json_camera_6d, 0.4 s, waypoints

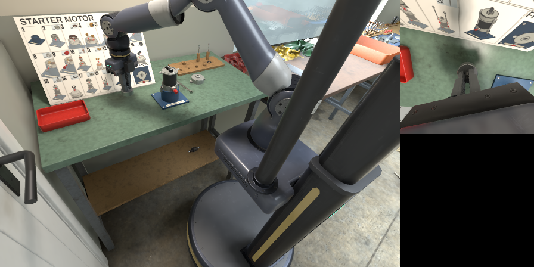R -293 -186 801, -9 72 68, 50 -56 66, 11. Base. Camera 1353, 9 -72 -69
{"arm": {"position": [-0.293, -0.186, 0.801], "rotation": [-0.859, -0.404, 0.315, 0.504, -0.558, 0.659], "gripper": 0.011}, "base": [0.000, 0.000, 0.000]}

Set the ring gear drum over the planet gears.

{"arm": {"position": [-0.181, -0.273, 0.742], "rotation": [-0.787, -0.470, 0.399, 0.610, -0.503, 0.612], "gripper": 0.008}, "base": [0.000, 0.000, 0.000]}
